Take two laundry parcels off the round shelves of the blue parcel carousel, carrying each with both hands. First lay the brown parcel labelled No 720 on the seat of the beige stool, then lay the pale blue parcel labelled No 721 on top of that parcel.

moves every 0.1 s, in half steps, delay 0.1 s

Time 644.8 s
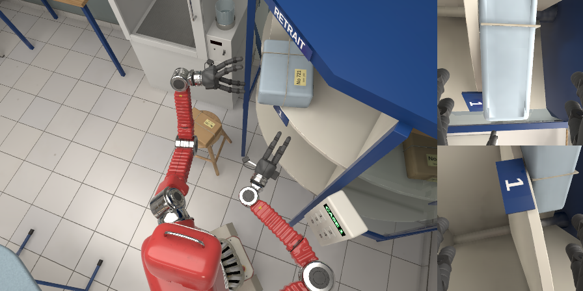C566 R537746360548487587504401483126t518426647i518574646m482573647r482426647e558753243 L503723418600492497492400501126t518574647i518426647m482426647r482574647e440800381

R456414538486468493500e491428496
R461420541486470493500e487430497
R469430539486476495500e480430501
R476448533489482497500
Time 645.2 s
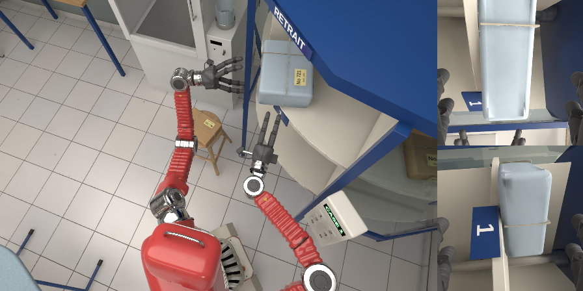C566 R527729369527495596501400494126t518426647i518574646m482573647r482426647e555737243 L503723418600492497492400501126t518574647i518426647m482426646r482574647e440799381

R479456530491484496500
R486474518493490498500
R494486508
hold
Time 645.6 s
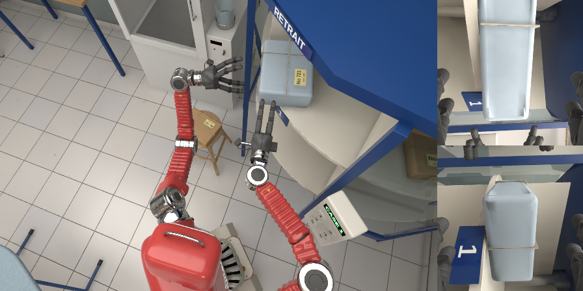C566 R524722375518500598500400500126t518426647i518574646m482573647r482426647e551727244 L503723418600492497492400501126t518574647i518426647m482426647r482574647e440799381

hold
hold
R499498513t500503500i500496500m500496500r500503500
R499498527t500505500i500495500m500495500r500505500
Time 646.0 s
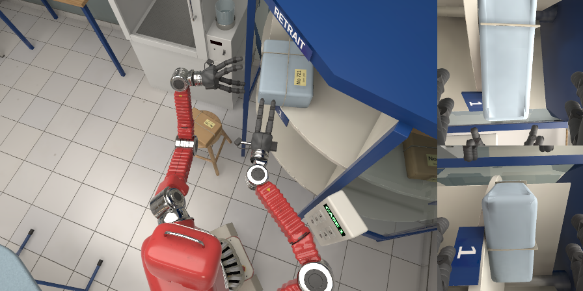C566 R524722375518500598500400500126t518426647i518574646m482573647r482426647e551727244 L503723418600492497492400501126t518574647i518426647m482426646r482574647e440799381

R500500537i500495500m500495500
R502500539t500504500i500495500m500495500r500504500e477502529
R504498540t500503500i500495500m500495500r500504500e474498528
R504496540t500503500i500495500m500495500r500504500
